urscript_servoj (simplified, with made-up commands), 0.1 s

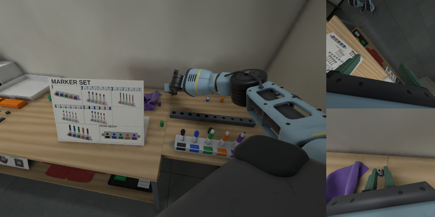R joints 111 41 -109 59 -126 39 67, 753 -441 55, 67 -25 -70, -36 -93 0, 19. L joints 4 141 40 73 134 -107 19, 464 374 490, 0 0 -100, 0 100 0, 110. Torso joints 411. Base. Head -31 42. Camera 183 -43 524, 63 -38 -67, -51 -86 0
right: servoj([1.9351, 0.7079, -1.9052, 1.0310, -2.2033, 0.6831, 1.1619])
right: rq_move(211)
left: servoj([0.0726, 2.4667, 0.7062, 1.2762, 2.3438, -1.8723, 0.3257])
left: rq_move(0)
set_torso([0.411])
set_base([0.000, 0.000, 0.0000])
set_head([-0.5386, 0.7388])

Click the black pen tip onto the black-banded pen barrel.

right: servoj([1.9930, 0.7986, -1.9155, 1.3121, -2.3497, 0.8848, 1.4080])
right: rq_move(255)
set_base([0.000, 0.000, 0.0002])
